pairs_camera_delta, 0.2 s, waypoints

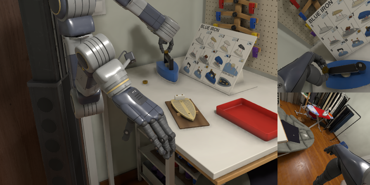R 21 115 727, 4 91 40, 87 16 -46, 96, tips 15 -12 123, 21 106 124, 4 106 125, -13 107 122, -28 104 102. L 149 -231 1722, 4 91 40, -86 24 -45, 17, tips 14 -30 124, 24 -63 125, 6 -61 125, -10 -40 61, -21 -40 55. Base. Camera 1441, -4 -91 -41

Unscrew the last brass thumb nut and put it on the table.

R: position x=+0 y=+0 z=+0 | L: position x=+1 y=+0 z=-1 rotation rx=-1.2 ry=-23.5 rz=-9.8 grip=-15 thumb thumb_x=+4 thumb_y=-20 thumb_z=-7 index index_x=-2 index_y=+10 index_z=-3 middle middle_x=+0 middle_y=+9 middle_z=-4 ring ring_x=+0 ring_y=+0 ring_z=-2 little little_x=+0 little_y=-1 little_z=-1 | base forward=+0 left=+0 turn_left=+0.0
